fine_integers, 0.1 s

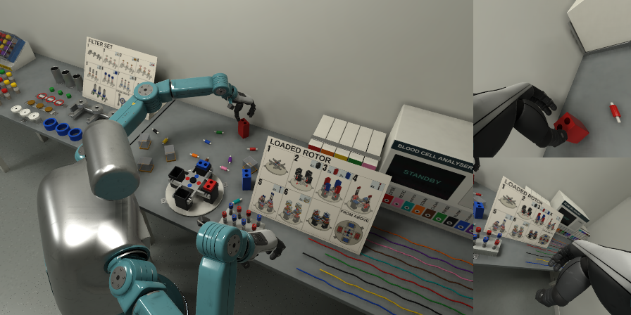R 399 -371 311, 0 0 -100, 100 0 0, 51, tips 15 14 124, 21 79 125, 4 80 125. L 733 314 113, 0 -1 -100, -100 -6 0, 43, tips 15 -18 124, 21 -76 126, 4 -76 126. Base. Camera 175 -684 1092, 31 60 -74, 89 -46 0
39898,-37084,31148,22216,22182,-12,5069,1505,1401,12430,2129,7929,12504,374,8012,12523,73304,31400,11287,22786,-21533,64,4292,1473,-1771,12439,2112,-7565,12578,395,-7562,12560,0,0,0

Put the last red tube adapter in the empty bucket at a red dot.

39911,-37099,31114,22220,22183,-13,5057,1510,1388,12430,2161,7964,12501,379,8058,12524,73313,31380,11301,22792,-21551,68,4307,1467,-1757,12462,2110,-7585,12581,384,-7499,12530,2,4,1
